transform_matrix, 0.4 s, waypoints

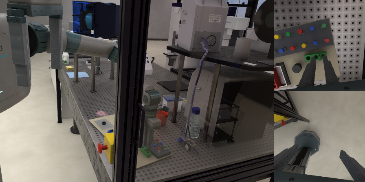R 358 -219 1446, 0 0 -100, 0 -100 0, 128. L 579 356 930, 1 0 -100, 61 -79 1, 22. Base. Camera 623 -692 1597, -11 93 -34, 99 14 7
right matrix: 1.000 0.000 -0.002 0.358 0.000 -1.000 -0.001 -0.219 -0.002 0.001 -1.000 1.446; gripper: 0.128
left matrix: 0.790 0.613 0.006 0.579 0.613 -0.790 -0.002 0.356 0.004 0.005 -1.000 0.930; gripper: 0.022
base: 0.000 0.000 0.000

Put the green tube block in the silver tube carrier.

left matrix: 0.796 0.605 0.004 0.580 0.605 -0.796 -0.002 0.354 0.002 0.004 -1.000 0.910; gripper: 0.000
